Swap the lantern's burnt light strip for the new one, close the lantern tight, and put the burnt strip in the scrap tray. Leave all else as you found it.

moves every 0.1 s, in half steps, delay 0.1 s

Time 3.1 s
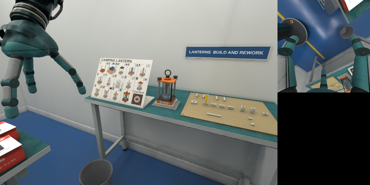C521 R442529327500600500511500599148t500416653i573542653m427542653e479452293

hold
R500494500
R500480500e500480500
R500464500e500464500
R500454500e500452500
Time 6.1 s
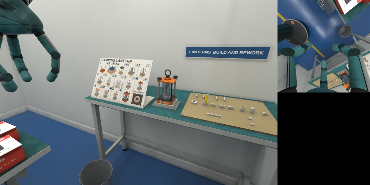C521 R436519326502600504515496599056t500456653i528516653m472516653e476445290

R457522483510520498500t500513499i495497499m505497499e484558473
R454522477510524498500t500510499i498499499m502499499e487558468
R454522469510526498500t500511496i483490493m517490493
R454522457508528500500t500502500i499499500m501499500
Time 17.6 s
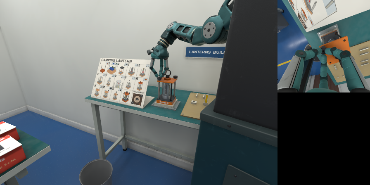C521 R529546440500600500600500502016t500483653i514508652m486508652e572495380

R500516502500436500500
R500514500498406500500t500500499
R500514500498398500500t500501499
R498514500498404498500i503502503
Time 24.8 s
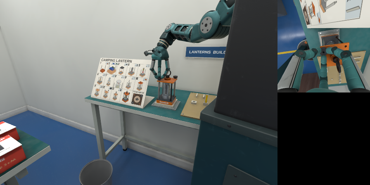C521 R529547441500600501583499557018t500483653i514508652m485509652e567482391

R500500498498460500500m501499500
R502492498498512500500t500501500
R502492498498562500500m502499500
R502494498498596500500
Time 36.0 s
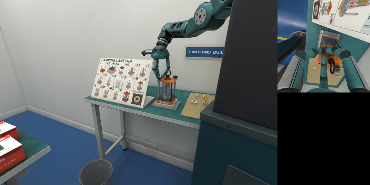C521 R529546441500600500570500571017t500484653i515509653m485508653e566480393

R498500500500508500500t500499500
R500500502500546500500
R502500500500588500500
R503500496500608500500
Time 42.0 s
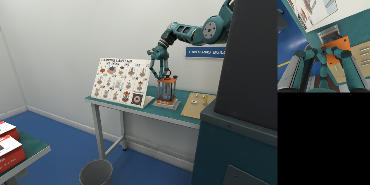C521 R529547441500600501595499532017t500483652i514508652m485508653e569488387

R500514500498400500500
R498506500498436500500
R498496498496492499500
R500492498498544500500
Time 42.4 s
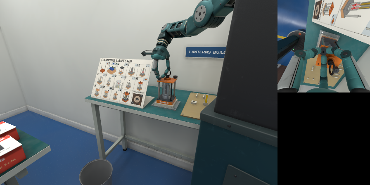C521 R529546441500600501565499576018t500483652i514508652m485509653e566479394

R502494498500584500500m501499499
R503498496500606500500
R501498494500612502500
R499504496500572502500
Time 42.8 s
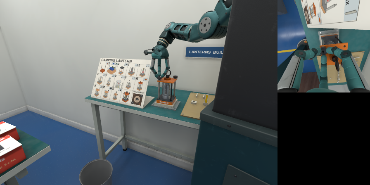C521 R529546441501600500597499523017t500483653i515509653m486508652e571493382

R498516500500512500500
R500518502500454498500
R500514500498414500500
R500514500498396500500
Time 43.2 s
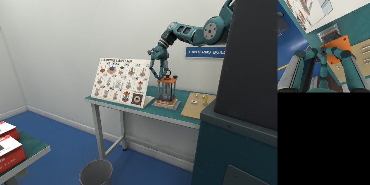C521 R529547441500600501597499524016t500483653i514508652m486508652e570490385

R500514500498398500500m500500501
R498510498496418499500t500501500i502501502
R501500496496468499500
R501492496498508500500i503502502
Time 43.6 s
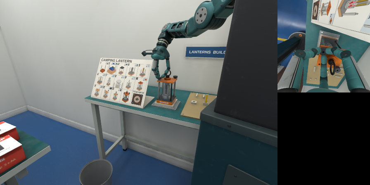C521 R529546441500600501565500576017t500483653i514508652m485509653e566478394

R500492498498516500500t500501500
Ri501500500
Ri499500500
Ri499499499
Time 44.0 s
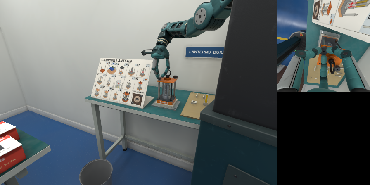C521 R529545441500600500571500571018t500484653i516509653m485508653e566480393

R500500500500512500500t500499500
R500502502500554500500
R502502500500594500500
R503500496500610500500
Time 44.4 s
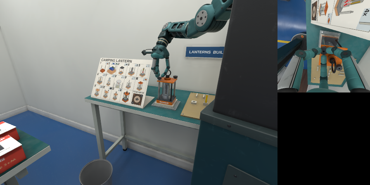C521 R529546441501600500587500550017t500483653i514508652m485508653e569488387

R501502496502594500500
R498512498502536500500
R498518500500476500500
R500516502498428500500
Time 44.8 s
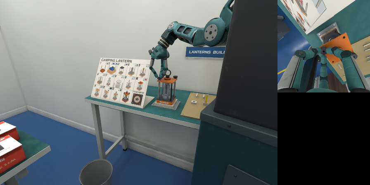C521 R529546441500600501600500506017t500483652i514508652m485508653e571493382

R500514500498402500500m500500499
R500514500498396500500
R498512500498404500500t500501500i501501502
R498504498
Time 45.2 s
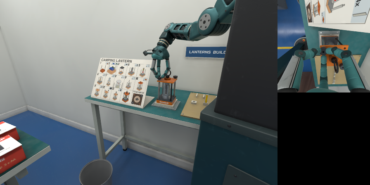C521 R529547441500600501575499566017t500482652i513508651m485509652e566479393

R501494496496502499500i503502503
R500492498498554500500t500501500
R502496498500590500500
R503498496500606500500i499500499
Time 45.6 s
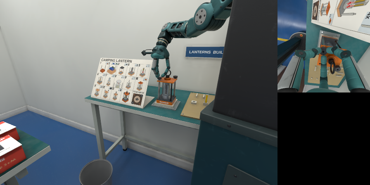C521 R529546441500600500583499556018t500484652i516509654m485509652e569487388

R501498494500606500500
R499508496500562502500t500499500
R498518498500502502500
R500516502500444500500
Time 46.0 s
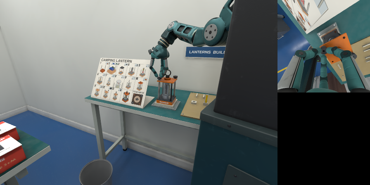C521 R529546441500600501600500503017t500483652i514508652m485509652e572494381

R500514500498406498500
R500514500498396498500
R498514500496400499500t500501500
R498508498496428499500i503502502
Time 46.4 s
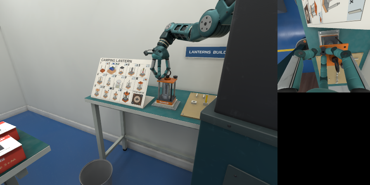C521 R529547441500600502579499561017t500482652i513507651m485509652e567481392

R501496496498480500500m501499500
R502490498498534500500i502501502
R502494498498576500500m502499500
R501496496500600500500i499500500
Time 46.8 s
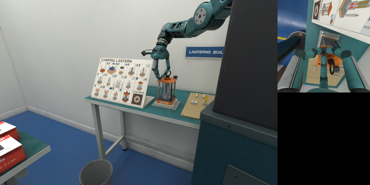C521 R529546441500600500579500562018t500483652i516509653m485509652e568485389

R501498494500610500500i499499499
R499504496500584502500
R498514498500526502500
R500518502500466500500m499500500
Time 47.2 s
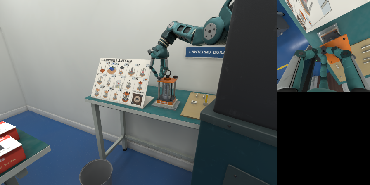C521 R529546441500600500600500502017t500483652i515508652m486508652e572495380

R500516500500420498500
R500514500498398498500
R498514500496396499500
R498512498496410499500i502501502
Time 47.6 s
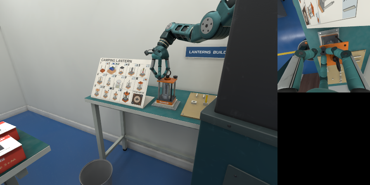C521 R529546441500600501584499555017t500483652i513508651m485509652e567483391

R501500496498458500500
R503492496498512500500m502499500
R504492499498562500500
R502496498500594500500
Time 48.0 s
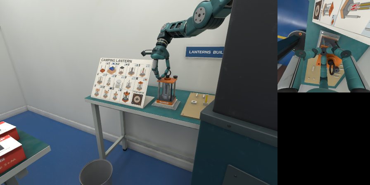C521 R529546441500600500574499567018t500483652i515509653m485509653e568484390

R501498496500608500500
R499500496500600502500i499500499
R498508498500548502500
R500518500500488500500
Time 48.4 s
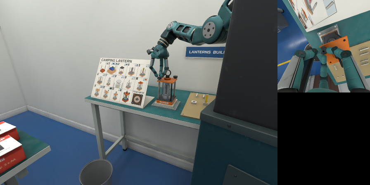C521 R529546441500600500600500502017t500483652i515509653m486508653e572495380

R502516502500436498500
R500514500498404500500
R500514500498396500500i501501502
R500514500498402500500
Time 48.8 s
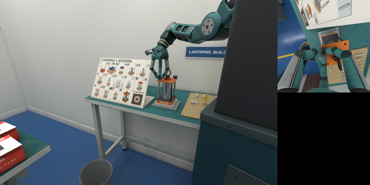C521 R529546441500600501587500549016t500483652i514508651m485508653e568484390

R500506498498438500500
R501496496496490499500i503501503
R500494498498544500500
R500496498498584500500
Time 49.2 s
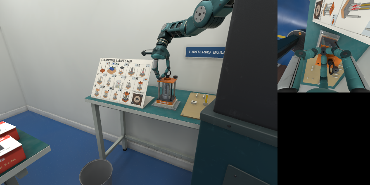C521 R529546441500600501570500571017t500483652i515509653m485509653e567483391

R503498496500604500500i500500499
R501498496500610500500
R501504496500574502500i499499499
R498516498500512502500
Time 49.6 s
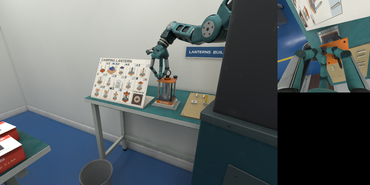C521 R529545441500600500600500505017t500483652i515509653m486508653e572495380

R500518502500454500500
R500514500498414498500
R500514500498396498500
R498514500498398500500
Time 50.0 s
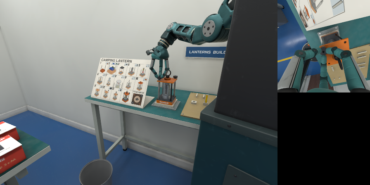C521 R529546441500600501591499542016t500483652i514508652m486508653e569486388

R498510498498418500500i502501501
R500498498496468499500
R500492498496524499500
R502494498498570500500m501499499
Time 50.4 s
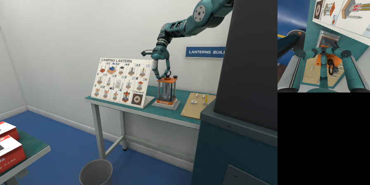C521 R529546441500600500568500573018t500483652i515509652m485509653e566481392

R503496496500598500500
R501498496500610500500i499500500
R499500496500594502500
R498512498500538502500
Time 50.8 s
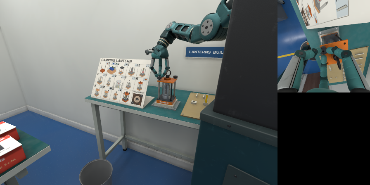C521 R529545441500600500599500512017t500483652i515509653m486508652e571494381

R500520500500476500500
R500516502500426498500
R500514500498400498500
R498514500498396500500i502501502m500500501
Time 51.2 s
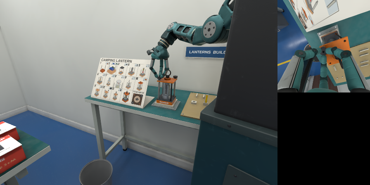C521 R529546441500600501594499535016t500483652i513508651m486508652e569487387

R498514498498404500500
R501504496496448499500i503502502
R501494496496500499500
R501494496498516500500i503502502
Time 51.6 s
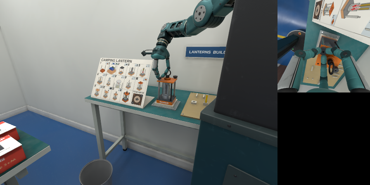C521 R529546441500600501566499575016t500483652i514508652m485508653e566480393

R501496496498508500500i501501501
Ri499500500
hold
R500498500500504500500
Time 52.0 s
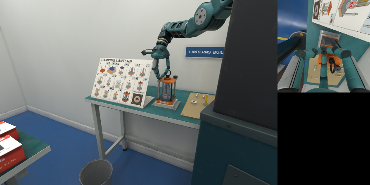C521 R529545441500600500571500571017t500483652i515509653m486508653e566481392

R500500502500538500500
R500502502500580500500
R502502498500604500500
R501500496502606500500
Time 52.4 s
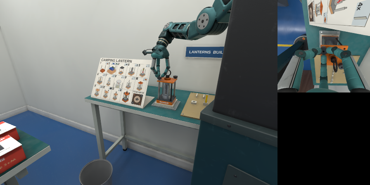C521 R529545441501600500592500538017t500483652i515509653m486508653e570490385

R501506496
R498516498500500502500
R500518502500446500500
R500514500498412498500
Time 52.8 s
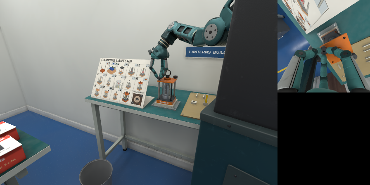C521 R529546441500600501599500511016t500483652i514508652m486508653e571492383

R500514500498398498500m500500499
R498514500498400500500
R498506498496432499500
R500496498496486499500i501501501
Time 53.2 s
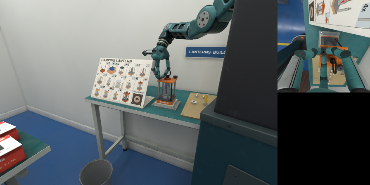C521 R529546441500600501570499572017t500483652i514508652m485509652e566479393

R500492498498538500500
R502494498500578500500t500500501
R503496496500600500500
R501498496500608502500
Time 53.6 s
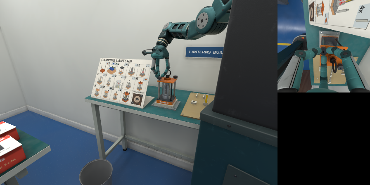C521 R529545441501600500590499543017t500483653i515509653m485509652e570490386

R499504496500576502500t500500499
R498516498500518500500
R500518502500460498500
R500516500500418500500
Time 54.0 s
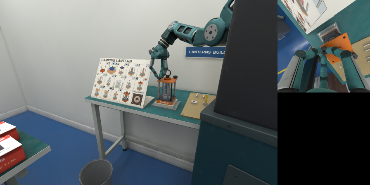C521 R529546441500600501600500507016t500483652i514508652m485509652e571493382

R500514500498400500500
R498514498496398499500t500500501
R498510498496416499500m500500501
R499500496496468499500i503502502
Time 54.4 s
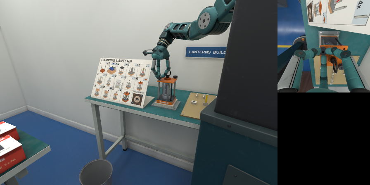C521 R529546441500600501573499568016t500483652i513507651m485509652e566479393

R501494496498522500500
R500494498500568500500i503502502m501499500
R501496496500596500500i501500500
R503498494498606500500i499500499
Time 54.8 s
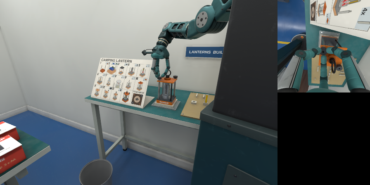C521 R529545441500600501588499548018t500483653i516509653m485509653e570489386

R501502496500590502500
R498512498500536502500
R498520500500476500500
R500516502500430498500
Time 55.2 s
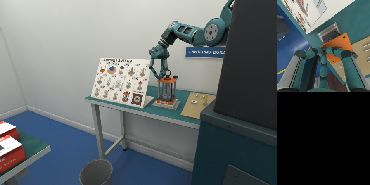C521 R529546441500600500600500506017t500483653i514508651m486508653e571493382

R500514500498404498500t500500499
R500512500498398500500i501501502m500500499
R500512500496406499500t500501499
R500502498496452499500
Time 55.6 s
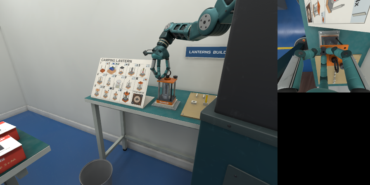C521 R529546441500600502576499565017t500482652i513508651m485509652e566480393

R501494496496506499500t500502500i503502503
R500492498498556500500
R500494498500590500500
R503498496500604500500i499500499
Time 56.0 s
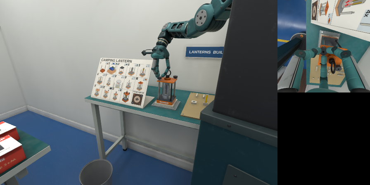C521 R529545441501600500585499553018t500484652i516509653m485509652e569487387

R501500496500602502500
R499508496500554502500t500499500
R498518498500492500500
R500516502500440498500
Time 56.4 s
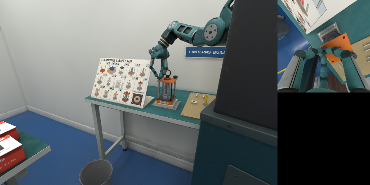C521 R529546441500600500600500503017t500483652i514508652m485509652e571494381

R500514500498408498500
R500514498498398500500
R498514498498400500500i502501502
R498506498496436499500t500501501m501500501
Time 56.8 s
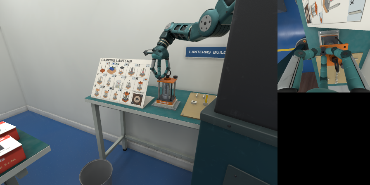C521 R529546441500600502579499562017t500483652i513508651m485509652e567481392

R501494496496490499500i502501502
R502492498498544500500
R502494498500582500500m503499499
R503496496500602500500i499500499
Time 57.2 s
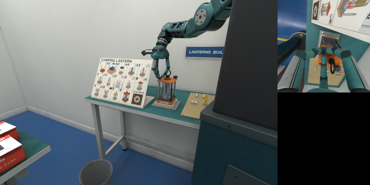C521 R529545441500600500582499557018t500483653i516509653m485509653e569486388

R501498494500606500500
R499506496500570502500m499500500
R498518500500512502500
R502518502500456500500
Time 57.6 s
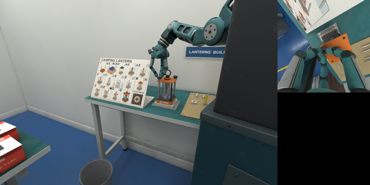C521 R529546441500600500600500502016t500484653i514508652m486508653e571494381

R502516500498414498500t500500499
R500514500498398498500t500500499i501501502
R498514500498400500500i502501502
R498510498496422499500
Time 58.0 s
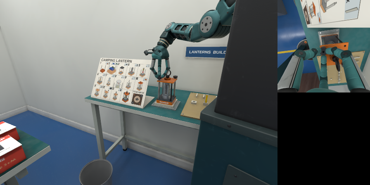C521 R529546441500600502582499557016t500482652i513507651m485509653e567483391

R501500496496472499500i504502503
R501494496498528500500m501499500
R500494498498572500500t500501500i504502503
R500496498498598500500i501500500
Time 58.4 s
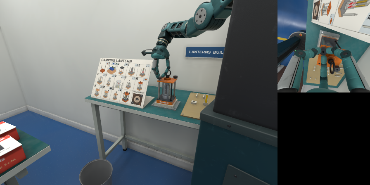C521 R529546441500600501579499562018t500483652i515509653m485509653e568485389

R503498496500606500500i499499499
R501502496500584502500
R499512496500528502500
R498518500500472500500
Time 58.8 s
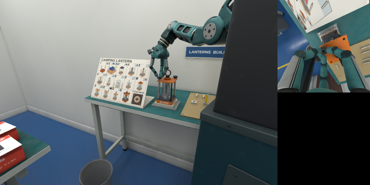C521 R529546441500600500600500502017t500483652i515509653m486508653e572494381

R500514502500426498500
R500512500500402498500
R500512500498398500500
R500510500496410499500
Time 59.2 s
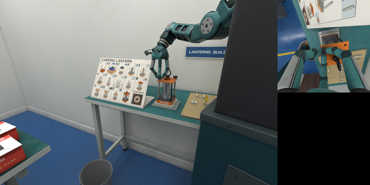C521 R529546441500600502585499553017t500483652i514508652m485508653e568484390

R500500498498458500500
R500492498498504500500t500500501
R500492498498516500500
Rm500500499
